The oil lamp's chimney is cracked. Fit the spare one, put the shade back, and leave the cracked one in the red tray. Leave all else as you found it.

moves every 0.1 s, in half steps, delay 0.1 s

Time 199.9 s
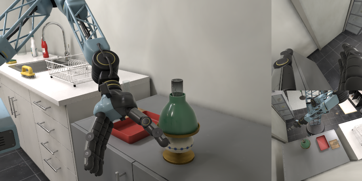C517 R486580390522560423405532498152t500408676i530590678m500590678r470590678e418473523

hold
R500498500
R500492500e500492500
R500482500e500482500
R500474500e502474500
R500466500e502466500
R500458500e500458500
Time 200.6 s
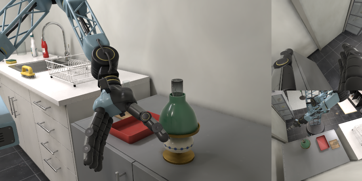C517 R486575390522560423405532498152t500408676i530590678m500590678r470590678e418468523

R500450500e497452497
R500444500e493446496
R500446500e495448497
R500452500e500454500
R500456500e502456500
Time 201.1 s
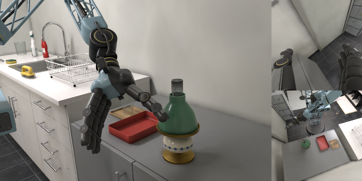C517 R486562390522560423405532498152t500408676i530590678m500590678r470590678e417455522

R500454500e500456500
R500456500e500458500
R500456500e500458500
R500458500e502458500
R500456498e500456500
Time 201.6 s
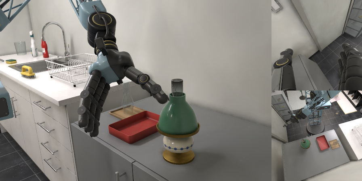C517 R486550390522560423405532498152t500408676i530590678m500590678r470590678e417444522

R500458498e500458500
R500462500e502460500
R498458500e500458502
R500456500e500458502
R500456500e500458500
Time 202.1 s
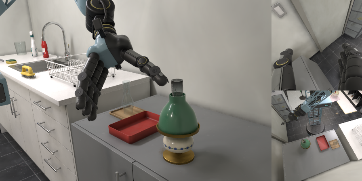C517 R486540390522560423405532498152t500408676i530590678m500590678r470590678e417433522

R500460500e502458500
R500458500e500456500
R500458500e502458500
R500456500e500456500
R500456500e500456500
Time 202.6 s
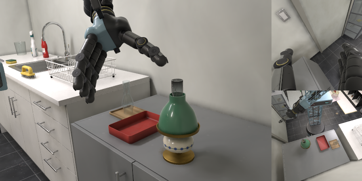C517 R486529390522560423405532498152t500408676i530590678m500590678r470590678e417422522

R500456500e500456500
R500454500e500456500
R500456500e502458502
R500454500e500456500
R500454500e500456500
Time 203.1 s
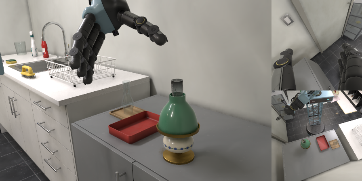C517 R486518390522560423405532498152t500408676i530590678m500590678r470590678e417411522

R500456500e500456500
R500458500e502458500
R500462500e504460501
R500466500e507464504
R500474498e507474504
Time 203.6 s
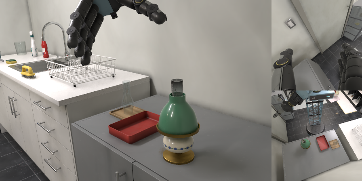C517 R486507390522560423405532498152t500408676i530590678m500590678r470590678e417400523

R500484498e504484501
R500492500e500492500
hold
hold
hold
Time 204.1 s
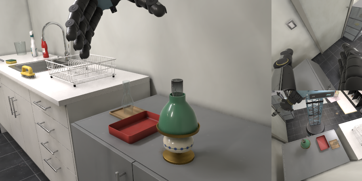C517 R486505390522560423405532498152t500408676i530590678m500590678r470590678e418398523

hold
Ri500506497r500506497
Ri500517492r500517492
Ri500522488r500522488
Ri500522487r500522487
Ri500518488r500518488
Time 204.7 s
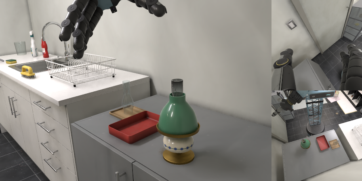C517 R486505390522560423405532498152t500407676i530611668m500590678r470611668e418398523

Ri500514489r500514489
hold
hold
R499506512500496500500t500502500m500499500
R500512529498492502500t500505500m500495500e482506515
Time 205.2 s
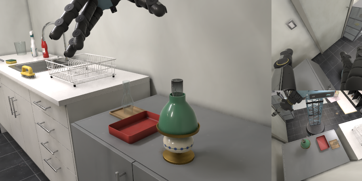C517 R486506390523560423405532497152t500408676i530625657m500590678r470625657e418398523

R501522551497486503500t500508500m500492500e470518532
R503530570497480505500t500510500m500490500
R503540591494472507500t500511500m500490500
R504544601494466509500t500509499m500490499
R504546603494462509500t500507499m500490499
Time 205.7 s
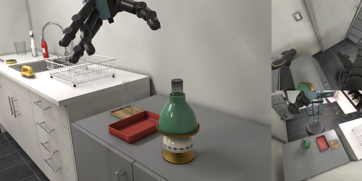C517 R488514410535558427406526477130t500422676i530625657m500575679r470625657e406407537

R503544599494462509500t500506499m500490499
R504544595494462509500t500506500m500495500
R504542595494462509500t500507500m500495500
R504542593494462509500t500504500
R504542593494462509500t500502501i500497502m500488501r500497502
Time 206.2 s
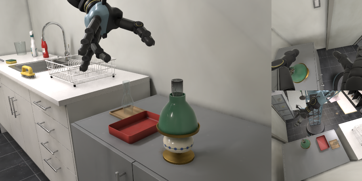C517 R489525435553558438418517446112t500430676i530625657m500565678r470625657e389422551

R506542592494462509500t500498500i500500501m500499500r500500501
R509544590496460509500t500502500
R515550589496460509500t500503500i500502499m500503500r500502499
R522556587494462509500t500505500m500502500e451596536
R533564581494462509500e466614535
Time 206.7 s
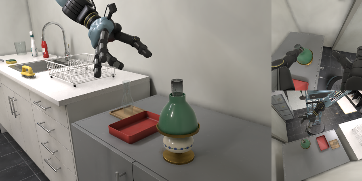C517 R493537458566559455439507421108t500432676i530625656m500563678r470625656e375440561

R542570571494464509500e488614528
R551570546496468507500e517610518
R553564520497474505500
R544546504499480504500e532598505
R531528497500488502500e522582503
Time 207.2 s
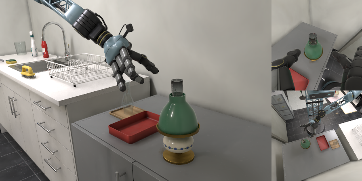C517 R505553469572562469461500408106t500434676i530625657m500563678r470625657e377467565

R516512493e512550501
Re502524500
hold
hold
hold
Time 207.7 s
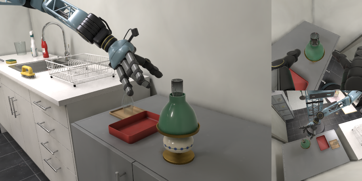C517 R507555469573562471463500407106t500434676i530625657m500563678r470625657e378474565

hold
R509506498t500502500m500497500
R519514496t500506500m500493500
R536528494t500509500m500490500
R547538492t500510500m500488500
R556546488500498500500t500509500m500488500
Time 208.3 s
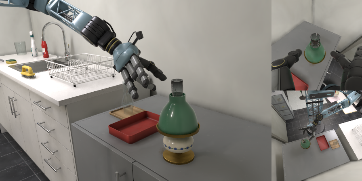C517 R514560468573562471463500407090t500441676i530625657m500554678r470625657e384479564

R558548486m500495500
R552542487t500506500m500495500
R539532488t500499500m500495500
R527522490t500501500
R518516492t500504500m500495500
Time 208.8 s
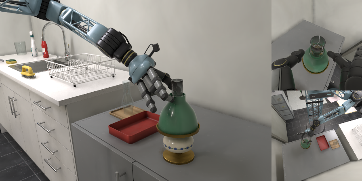C517 R525569464573562471463500407075t500446676i530625657m500544678r470625657e395489561

R511508496m500495500
Rm500495500
Rt500505500m500495500
Rt500505500m500495500
Rt500505500m500495500
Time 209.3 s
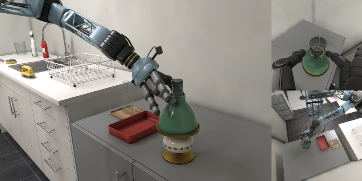C517 R527571464573562471464500407062t500452676i530625657m500538678r470625657e396491560

Rt500505500m500495500
Rt500505500m500501500
R500500500t500506500m500501500
Rt500506500
Rt500506500
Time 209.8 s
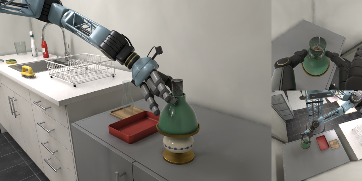C517 R526571464573562471464500407055t500459676i530625657m500538678r470625657e396491560

Rt500506500
Rt500502499m500498499
Rt500504499i500499501m500492499r500499501
Rt500508498i500495504m500486497r500495504
Rt500510497i500491508m500484496r500491508
hold
R500498500t500511497i500492506m500485496r500492506
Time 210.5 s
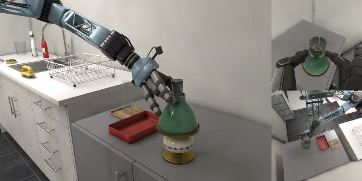C517 R527571464573562471464500407050t500463676i530618663m500536678r470618663e396491560

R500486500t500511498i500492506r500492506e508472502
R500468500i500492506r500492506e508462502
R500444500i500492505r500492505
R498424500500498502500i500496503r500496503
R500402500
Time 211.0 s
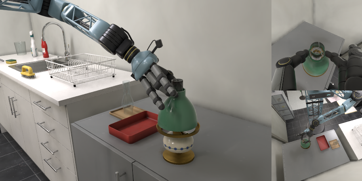C517 R526561464573562472464500407050t500463676i530606671m500536678r470606671e397481561

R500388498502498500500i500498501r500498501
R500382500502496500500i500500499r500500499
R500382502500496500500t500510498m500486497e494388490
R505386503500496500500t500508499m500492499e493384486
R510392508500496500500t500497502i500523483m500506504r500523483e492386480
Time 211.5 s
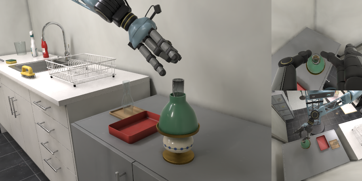C517 R527532464574563474467500406023t500474674i530602674m500520674r470602674e396453559

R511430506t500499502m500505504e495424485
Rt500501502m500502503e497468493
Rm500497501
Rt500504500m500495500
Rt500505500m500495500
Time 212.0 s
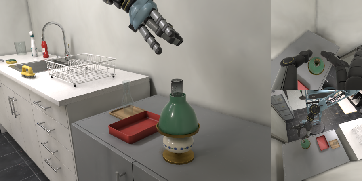C517 R528523465574563475468500405023t500475676i530624657m500522678r470624657e396443557

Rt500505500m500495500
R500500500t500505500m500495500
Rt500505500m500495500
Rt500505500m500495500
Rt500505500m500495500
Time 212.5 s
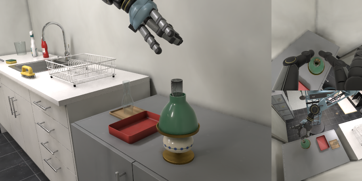C517 R528523465574563475468500405010t500482676i530625657m500515678r470625657e396443557

Rt500505500m500495500
Rt500505500m500495500
R498502500t500499500m500503500
R491508504500502502500t500494500m500508500
R481520512502506502500t500490500m500512500
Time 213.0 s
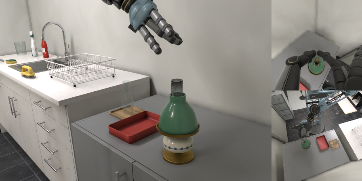C517 R527524465574563475468500405005t500485676i530625657m500513678r470625657e395443558

R464536523503512505500t500488500m500512500
R448552532503516507500t500487500m500512500
R439568536504522509500t500487500m500512500
R437580535504526511500t500487500m500512500
R450582530504526511500t500488500m500512500
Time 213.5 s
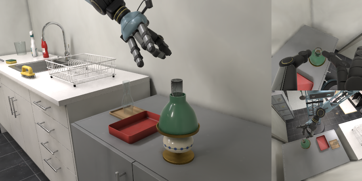C517 R515538473565568466453501412040t500467676i530625657m500531678r470625657e388434557

R469576522504520509500t500488500m500512500
R490560508503514507500t500488500m500512500
R502540498501508504500t500487500m500512500
R505518495501504504500t500487500m500512500
R501506496t500489500m500510500
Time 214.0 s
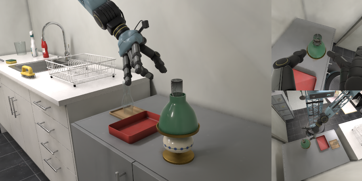C517 R511551475558571460443500418075t500450676i530625657m500548678r470625657e396429553

hold
hold
R507508495t500502500m500498500
R517518487t500505500m500495500
R529532480
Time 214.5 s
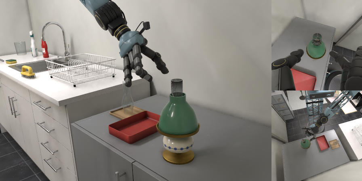C517 R513553474557572460443500418084t500446676i530625657m500552678r470625657e399430552

R539544474t500505500m500495500
R544556469t500505500m500495500e544586512
R547558465t500505500m500495500e548590506
R541552470t500502500e543578501
R532540476t500506499i500497503m500491499r500497503e531562501
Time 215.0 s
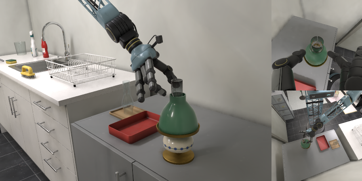C517 R523566466557572460443499418070t500452676i530625657m500546678r470625657e410449554

R522526484500500498500t500502500i500500499m500497500r500500499e518544502
R515518489t500505500i500500499m500496500r500500499
R509510496t500505500i500502498m500495500r500502498
Rt500505500m500495500
Rt500505500m500495500
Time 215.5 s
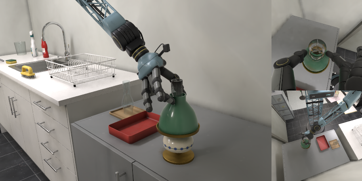C517 R527570464557572460443500418057t500458676i530625656m500538678r470625656e414456553

Rt500505500m500495500
Rt500505500m500495500
Rt500501500m500498500
Rt500504499i500497502m500493498r500497502
Rt500508498i500493506m500487497r500493506
Rt500510498i500493506m500484496r500493506
Ri500492506r500492506
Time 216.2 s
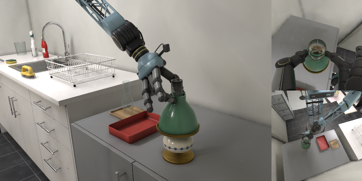C517 R527570464557572460443500418051t500461676i530620661m500535678r470620661e413456554

R500498500t500510498i500492506m500484496r500492506
R500486500i500492506r500492506
R500470500i500492505r500492505
R500444498i500492505r500492505
R500422498500498500500i500492505r500492505
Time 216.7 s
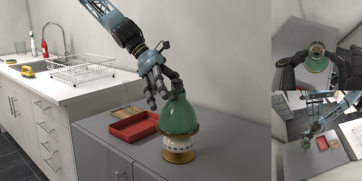C517 R527565464557572460443500418050t500461676i530607670m500535678r470607670e413450553

R500400500i500492505r500492505
R500388500500496500500i500492504r500492504e482386469
R500382500e471400473
R502382498500496500500i500495502r500495502e461420481
R505382505e456432486
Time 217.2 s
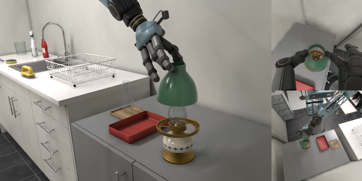C517 R527538464559572462446500416050t500461676i530597675m500535678r470597675e407425547

R510384510500498500500e458436485
R522396523500496500500e462462496
R537414537e471502512
R553450557498496500500e486546528
R566484570
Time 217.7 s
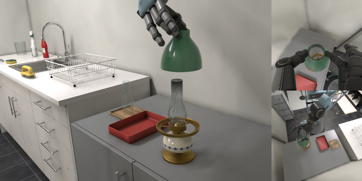C517 R534514471559572464448500414050t500461676i530596676m500535678r470596676e399420548

R571520577500496498500
R571542575500496498500
R570554575500494498500
R568560572
R566564574500494498500
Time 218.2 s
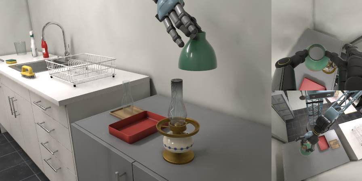C517 R552524490560572465451499413050t500461676i530596676m500535678r470596676e406442554

R563570569500494498500
R558576564502494498500
R555584559502494498500
R548592552502494498500
R541598546502494498500
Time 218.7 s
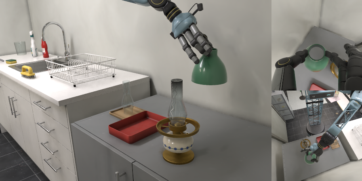C517 R567545505562572467454499411050t500461676i530596676m500535678r470596676e415463554

R531604536502494498500
R524608530
R518612520500494498500
R512614513
R505614505502494500500
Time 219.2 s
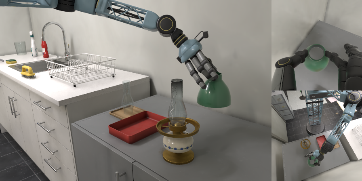C517 R573573512563572469457499410050t500461676i530596676m500535678r470596676e421484551

R500610500
R498598498502496498500
R498582500
R498558500
R498538500
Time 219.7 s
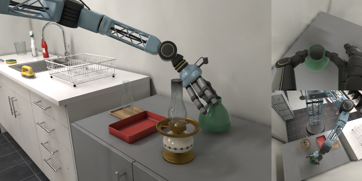C517 R573596513564572471459500409050t500461676i530596676m500535678r470596676e424499547

R500522500
R498518500
hold
hold
Rt500508499i500499501m500488498r500499501
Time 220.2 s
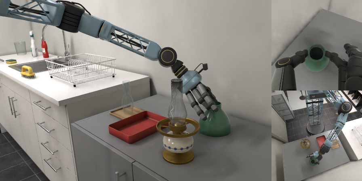C517 R573600512564571472459500409050t500461676i530596676m500535678r470596676e424501546

R500502500t500503499i500499500m500496499r500499500
R500500500t500499500i500500499m500501500r500500499
R498496500i500501500r500501500
R494484501t500499500i500501500r500501500
R487468501500500502500t500499500m500501500
R477444501500502502500t500497500m500503500
R469424501502504502500t500493500i500509495m500508500r500509495
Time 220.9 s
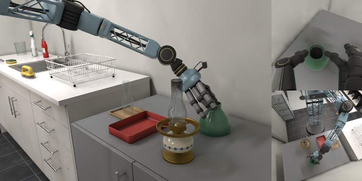C517 R572595513563572472459500409054t500459676i530596676m500536678r470596676e422495548

R457406499502506502500t500491500i500517490m500510500r500517490
R448398493501506504500t500499500i500519488m500502500r500519488
R439398487501508504500t500498500i500516489m500502500r500516489
R433402479501508504500t500499500i500512492m500502500r500512492
R425412469501508506500i500508494r500508494e440420524
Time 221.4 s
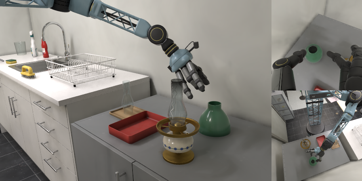C517 R559571511561574470455501411066t500454676i530616663m500543678r470616663e411472556

R418420462501508506500i500506495r500506495
R412430452501510506500
R412438444501510504500r500505496
R413450432501510504500
R417462420501508506500
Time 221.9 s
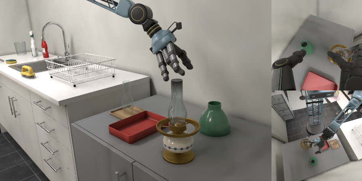C517 R538553500556576468450501414070t500453676i530624657m500546678r470622659e398450558

R426476408501508506500
R436486402501508504500e509432477
R448496402499508504500
R460504413499506504500
R473508435
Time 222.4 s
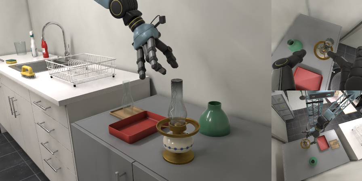C517 R521549478552578466445500417070t500453676i530624657m500546678r470625657e401433553

R485506456500502502500
R493504478500502502500
hold
R498500498
hold
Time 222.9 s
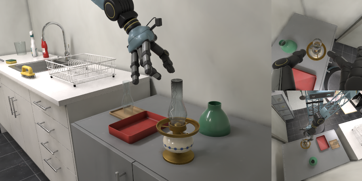C517 R518550470551579465444500417070t500453676i530624657m500546678r470625657e403432552

R500502498t500502500m500498500
R505510495t500505500m500495500
R512520490
R524536485t500505500m500495500
R531548478t500505500m500495500
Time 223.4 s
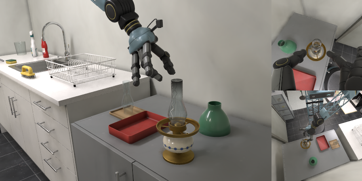C517 R519552469550579465443500418062t500456676i530624657m500542678r470625657e407437552

R531550478t500505500m500495500
R527544479t500502500m500498500r500499501
R520532486t500505499i500497503m500493499r500497503
R515522489t500503500i500501500m500498500r500499500
Rt500505500m500495500
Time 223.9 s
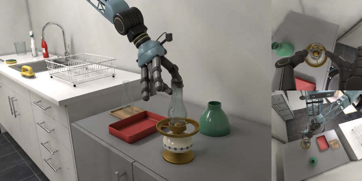C517 R526563464550579465443500418051t500461676i530624658m500535678r470624658e415448551

R502504498t500504500i500501499m500496500
Rt500505500
Rt500505500m500496500
Rt500505500m500496500
Rt500505500m500496500
